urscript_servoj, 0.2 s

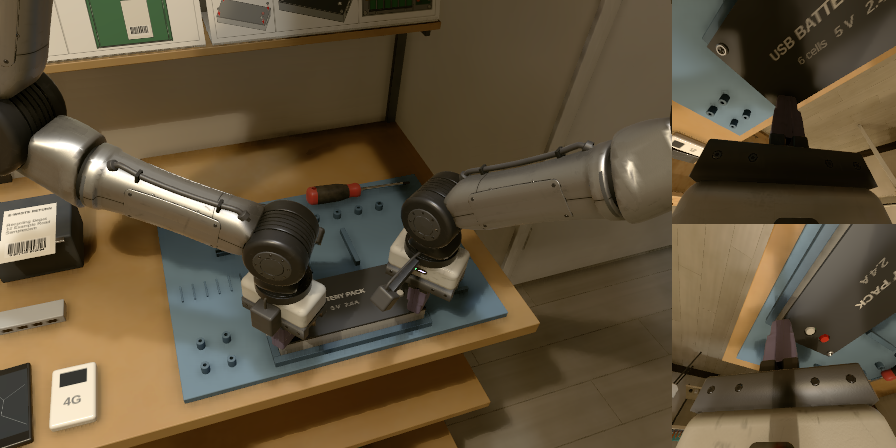R joints -58 0 -25 102 -28 -50 81, -75 -82 64, 0 0 -100, 74 67 0, 0. L joints 10 27 -123 104 -6 -76 -109, -77 116 64, 0 0 -100, -76 -65 0, 0. Torso joints 612. Base. Camera -503 213 688, 67 -25 -69, -31 -95 4
servoj([-1.0087, 0.0002, -0.4414, 1.7773, -0.4920, -0.8752, 1.4106]) # right
rq_move(255) # right
servoj([0.1721, 0.4679, -2.1456, 1.8122, -0.1041, -1.3242, -1.9024]) # left
rq_move(255) # left
set_torso([0.612])
set_base([0.000, 0.000, 0.0000])

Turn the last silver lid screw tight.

servoj([-1.0305, -0.0726, -0.3595, 1.7600, -0.4789, -0.8232, 1.5477]) # right
rq_move(254) # right
servoj([0.1967, 0.4481, -2.1777, 1.7929, -0.0884, -1.3112, -2.1168]) # left
rq_move(254) # left
set_torso([0.609])
set_base([0.000, 0.000, 0.0002])
